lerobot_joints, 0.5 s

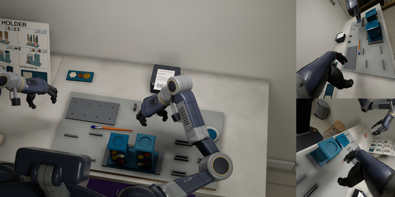R joints 44 88 -66 76 109 -98 -70, 498 -188 186, 14 -9 -99, -27 95 -13, 60, tips 15 9 124, 24 84 125, 6 84 126, -10 40 66, -21 39 60. L joints 56 78 -49 92 92 -96 -22, 483 241 221, 1 0 -100, -58 82 0, 60, tips 14 -9 124, 24 -84 125, 6 -84 125, -10 -40 66, -21 -39 60. Torso joints 487. Base. Camera -415 -357 1621, 57 12 -81, 18 -98 -2
{"right_j1.pos": 43.7, "right_j2.pos": 87.7, "right_j3.pos": -65.6, "right_j4.pos": 76.4, "right_j5.pos": 109.0, "right_j6.pos": -98.2, "right_j7.pos": -70.3, "right_grip.pos": 62, "right_thumb_x.pos": 15.1, "right_thumb_y.pos": 9.4, "right_thumb_z.pos": 124.5, "right_index_x.pos": 23.6, "right_index_y.pos": 84.4, "right_index_z.pos": 125.4, "right_middle_x.pos": 6.1, "right_middle_y.pos": 84.0, "right_middle_z.pos": 125.6, "right_ring_x.pos": -9.8, "right_ring_y.pos": 40.2, "right_ring_z.pos": 66.0, "right_little_x.pos": -21.2, "right_little_y.pos": 39.3, "right_little_z.pos": 59.8, "left_j1.pos": 55.9, "left_j2.pos": 78.0, "left_j3.pos": -49.4, "left_j4.pos": 91.7, "left_j5.pos": 92.5, "left_j6.pos": -95.8, "left_j7.pos": -22.0, "left_grip.pos": 63, "left_thumb_x.pos": 14.5, "left_thumb_y.pos": -9.3, "left_thumb_z.pos": 124.0, "left_index_x.pos": 23.7, "left_index_y.pos": -84.3, "left_index_z.pos": 125.4, "left_middle_x.pos": 6.5, "left_middle_y.pos": -84.4, "left_middle_z.pos": 125.2, "left_ring_x.pos": -10.1, "left_ring_y.pos": -39.9, "left_ring_z.pos": 65.8, "left_little_x.pos": -21.0, "left_little_y.pos": -38.9, "left_little_z.pos": 59.7, "t1.pos": 487.4, "forward.pos": 0.0, "left.pos": 0.0, "turn_left.pos": 0.0}

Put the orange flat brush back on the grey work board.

{"right_j1.pos": 57.3, "right_j2.pos": 87.8, "right_j3.pos": -62.8, "right_j4.pos": 83.0, "right_j5.pos": 110.2, "right_j6.pos": -95.0, "right_j7.pos": -55.1, "right_grip.pos": 62, "right_thumb_x.pos": 15.4, "right_thumb_y.pos": 9.4, "right_thumb_z.pos": 124.1, "right_index_x.pos": 23.5, "right_index_y.pos": 84.7, "right_index_z.pos": 125.3, "right_middle_x.pos": 6.0, "right_middle_y.pos": 84.1, "right_middle_z.pos": 125.5, "right_ring_x.pos": -9.8, "right_ring_y.pos": 40.3, "right_ring_z.pos": 65.5, "right_little_x.pos": -20.5, "right_little_y.pos": 38.4, "right_little_z.pos": 59.1, "left_j1.pos": 55.8, "left_j2.pos": 78.3, "left_j3.pos": -49.3, "left_j4.pos": 91.5, "left_j5.pos": 92.6, "left_j6.pos": -95.9, "left_j7.pos": -21.9, "left_grip.pos": 62, "left_thumb_x.pos": 14.5, "left_thumb_y.pos": -8.8, "left_thumb_z.pos": 124.5, "left_index_x.pos": 24.0, "left_index_y.pos": -84.2, "left_index_z.pos": 125.3, "left_middle_x.pos": 6.5, "left_middle_y.pos": -84.5, "left_middle_z.pos": 125.2, "left_ring_x.pos": -10.2, "left_ring_y.pos": -40.6, "left_ring_z.pos": 65.0, "left_little_x.pos": -20.7, "left_little_y.pos": -38.8, "left_little_z.pos": 59.7, "t1.pos": 485.5, "forward.pos": -0.1, "left.pos": 0.0, "turn_left.pos": 0.0}
